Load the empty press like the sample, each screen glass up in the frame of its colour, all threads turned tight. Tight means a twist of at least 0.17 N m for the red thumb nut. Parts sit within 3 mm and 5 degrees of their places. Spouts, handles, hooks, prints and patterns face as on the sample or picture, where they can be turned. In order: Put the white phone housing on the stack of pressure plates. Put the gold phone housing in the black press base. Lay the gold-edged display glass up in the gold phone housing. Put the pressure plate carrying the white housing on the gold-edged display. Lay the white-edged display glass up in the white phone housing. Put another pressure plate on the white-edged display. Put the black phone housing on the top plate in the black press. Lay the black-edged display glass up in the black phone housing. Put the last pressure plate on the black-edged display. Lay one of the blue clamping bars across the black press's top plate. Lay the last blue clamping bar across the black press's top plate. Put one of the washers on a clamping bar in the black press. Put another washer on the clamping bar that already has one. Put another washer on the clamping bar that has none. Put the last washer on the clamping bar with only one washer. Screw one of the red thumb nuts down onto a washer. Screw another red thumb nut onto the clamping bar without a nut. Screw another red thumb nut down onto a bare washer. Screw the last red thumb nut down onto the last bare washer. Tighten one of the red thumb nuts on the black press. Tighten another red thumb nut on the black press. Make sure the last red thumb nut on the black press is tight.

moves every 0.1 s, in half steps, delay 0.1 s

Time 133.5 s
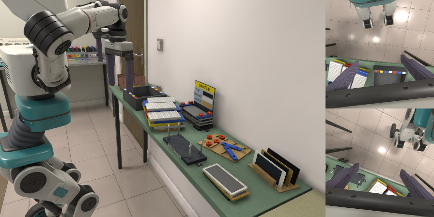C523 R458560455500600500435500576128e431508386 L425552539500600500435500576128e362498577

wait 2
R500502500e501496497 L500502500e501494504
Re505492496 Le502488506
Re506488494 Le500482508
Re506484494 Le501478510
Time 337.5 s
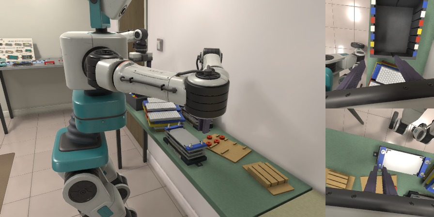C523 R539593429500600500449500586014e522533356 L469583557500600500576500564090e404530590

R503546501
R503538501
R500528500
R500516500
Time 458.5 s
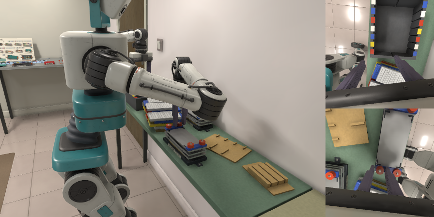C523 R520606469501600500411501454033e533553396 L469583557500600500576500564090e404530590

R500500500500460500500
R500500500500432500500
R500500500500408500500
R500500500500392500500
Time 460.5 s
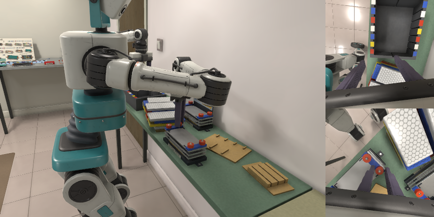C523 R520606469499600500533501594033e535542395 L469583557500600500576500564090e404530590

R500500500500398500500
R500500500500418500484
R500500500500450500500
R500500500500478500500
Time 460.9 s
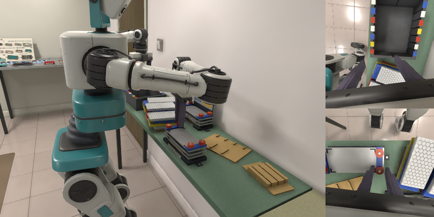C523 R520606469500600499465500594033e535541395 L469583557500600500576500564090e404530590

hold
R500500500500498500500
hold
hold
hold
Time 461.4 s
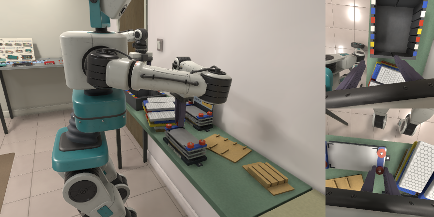C523 R520606469500600499460501592023e535540396 L469583557500600500576500564090e404530590

R500500500500500500490
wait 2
R500500500500522500500e501492502
R500500500500544500500
R500500500500560500500
R500500500500570500500
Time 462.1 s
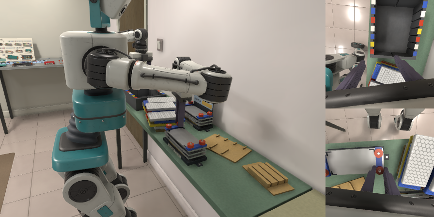C523 R520606469500600499481501598023e536539395 L469583557500600500576500564090e404530590

R500500500500574500500
R500500500500574500500
R501500502500574500500
R501500502500574500500
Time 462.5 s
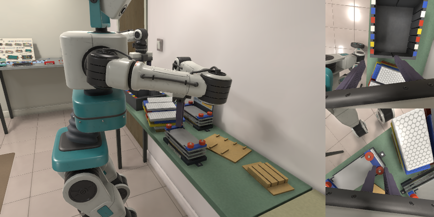C523 R520606469499600500535501594023e535541395 L469583557500600500576500564090e404530590

R501500502500566500500
R500500500500554500500
R500500500500536500500
R501500502500522500500
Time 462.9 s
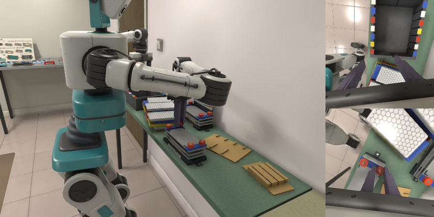C523 R520606469499600500572501570023e535542395 L469583557500600500576500564090e404530590

hold
hold
R501500502500536500500
R501500502500564500500
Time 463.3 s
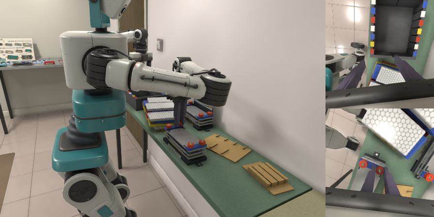C523 R520606469499600500577501563023e535542395 L469583557500600500576500564090e404530590

R501500502500554500500
R501500502500530500500
R501500502500516500500
hold
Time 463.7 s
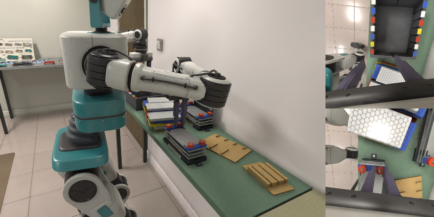C523 R520606469499600500593501538023e535543395 L469583557500600500576500564090e404530590

hold
R501500502500538500500
R501500502500566500500
R501500502500556500500
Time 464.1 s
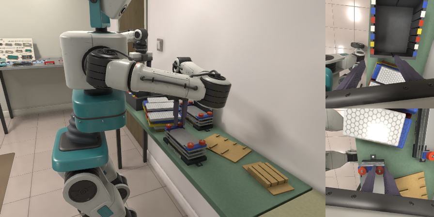C523 R520606469499600500598501522023e535543395 L469583557500600500576500564090e404530590

R501500502500532500500
R501500502500518500500
hold
hold
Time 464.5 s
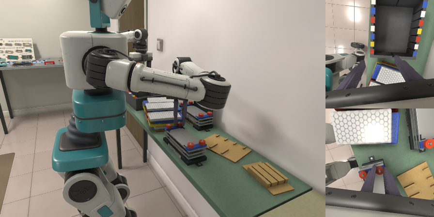C523 R520606469499600500600501504023e535544395 L469583557500600500576500564090e404530590

R501500502500506500510
R501500502500506500509
hold
hold
hold
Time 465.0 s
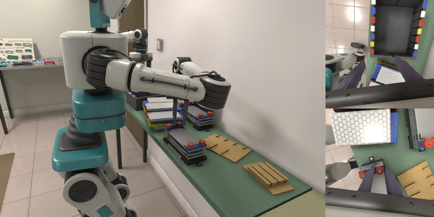C523 R520606469499600501600501502032e535544395 L469583557500600500576500564090e404530590

hold
R499482498
R500466494
R505468469499500498500
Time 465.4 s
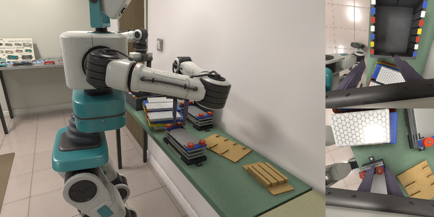C523 R520604469499600500600501501032e535543395 L469583557500600500576500564090e404530590

R511480440
R514488416
R514492404
R514496404
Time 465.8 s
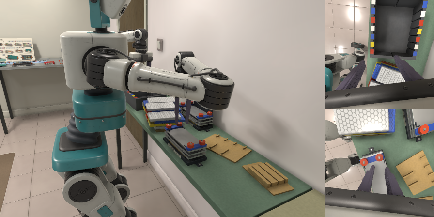C523 R522599458500600501600500501032e534541383 L469583557500600500576500564090e404530590

R514500410
R513502414
R512504417
R512506423
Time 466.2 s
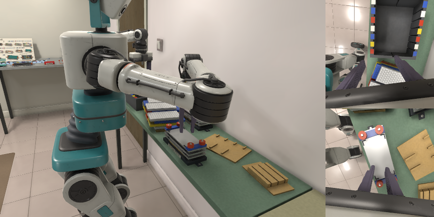C523 R525599437500600501600500501032e525539362 L469583557500600500576500564090e404530590

R511508434
R507514462
R503522489
R500526500
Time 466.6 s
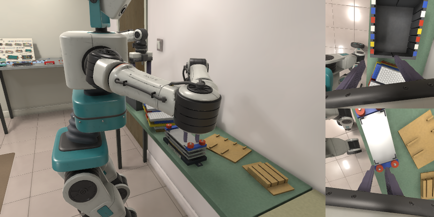C523 R527601424500600501600500501032e516539349 L469583557500600500576500565090e404530590

R500522500
R500514500
hold
hold
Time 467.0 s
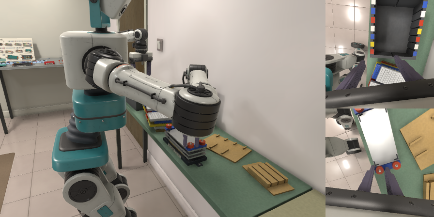C523 R527605424500600500600500501032e516540349 L469583557500600500576500564090e404530590

R500500500500500500485
hold
hold
hold
hold
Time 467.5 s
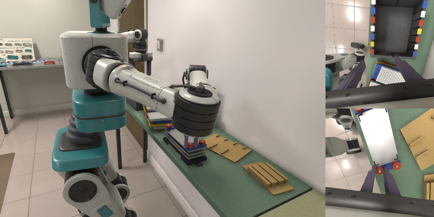C523 R527606424500600500600500501023e516540349 L469583557500600500576500564090e404530590

hold
R500498500500524500500e502490499
R500498500500548500490
R500500500500566500500
R500500500500578500500
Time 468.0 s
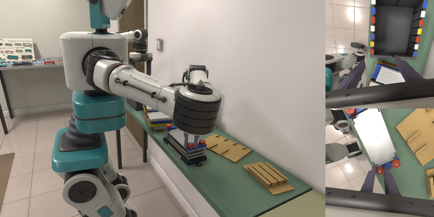C523 R527606424500600500599500484023e516539349 L469583557500600500576500564090e404531590

R500500500500584500500
R500500500500582500500
R500500500500572500500
R500500500500558500500
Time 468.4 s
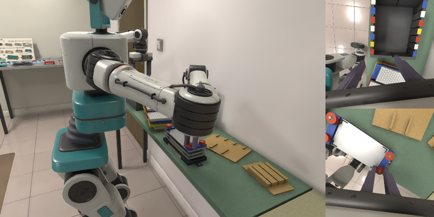C523 R527606424500600500572500431023e516540349 L469583557500600500576500564090e404530590

R500500500498538501500
R500498500498522501500
R500498500500510500500
hold
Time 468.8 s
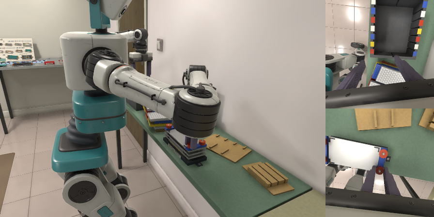C523 R527606424500600500547500412023e516541349 L469583557500600500576500564090e404530590

hold
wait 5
R500496500500524500500
R500496500500548500500
R500496500500566500500
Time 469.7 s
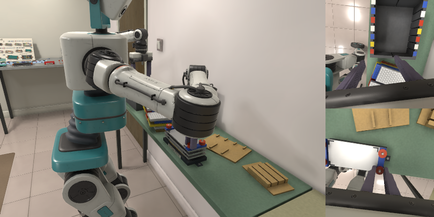C523 R527606424500600500540500408023e516541349 L469583557500600500576500564090e404530590

R500498500500576500500e501494502
R500496500500572500500
R500496500500560500500
R500496500498540501500
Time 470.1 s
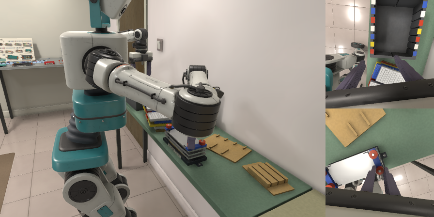C523 R527606424500600500490500401023e516540349 L469583557500600500576500564090e404530590

R500498500500522500500
hold
hold
hold
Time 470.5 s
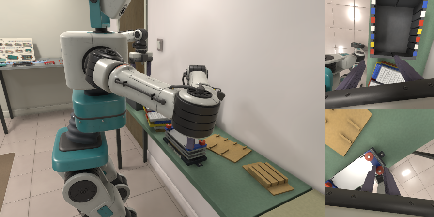C523 R527606424500600500470500405023e516541349 L469583557500600500576500564090e404530590

R500496500500520500500
R500498500500540500500
R500498500500554500500
R500498500500562500500
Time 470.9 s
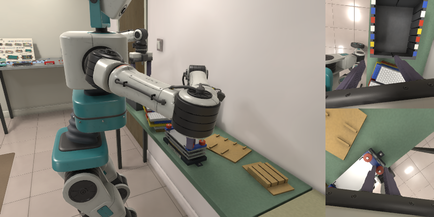C523 R527606424500600500457500410023e516541349 L469583557500600500576500564090e404530590

R501498502500566500500
R501498502500568500500
R501498502500570500500
R501498502500568500500
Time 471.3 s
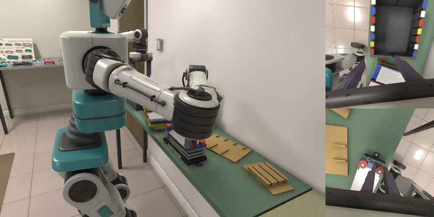C523 R527606424500600500420500441023e516542349 L469583557500600500576500564090e404530590

R501498502500558500500e503494501
R501498502500546500500
R501498502500532500500
R501496502500520500500
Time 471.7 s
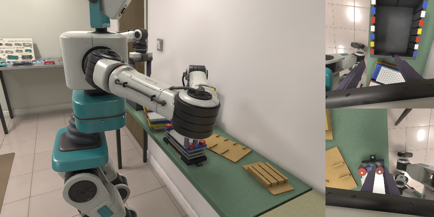C523 R527606424500600500402500480023e516541349 L469583557500600500576500564090e404530590

R501496502500510500500
hold
hold
R501496502500500500510
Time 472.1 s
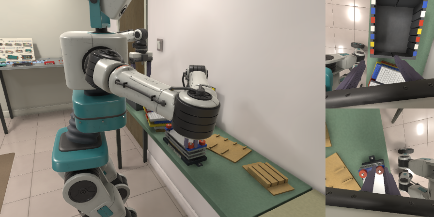C523 R527606424500600500401500490023e516541349 L469583557500600500576500564090e404530590

R501496502500498500507
hold
R500498500
hold
R499502498501494502500
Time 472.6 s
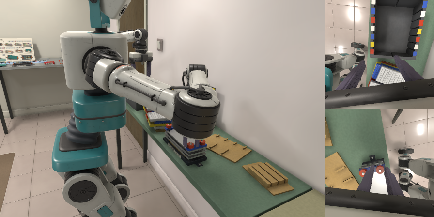C523 R528605424500600500401500489033e516541350 L469583557500600500576500564090e404530590

R500500500500484500500
R500500500500460500500
R498500501500434500500
R500500500500408500500
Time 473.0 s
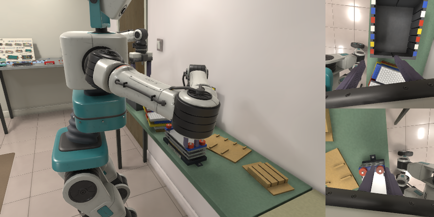C523 R528605424500600500403500474030e516541349 L469583557500600500576500564090e404530590

R500500500500390500500
R500500500500384500500
R500500500500382500500e503490501
R500500500500382500500
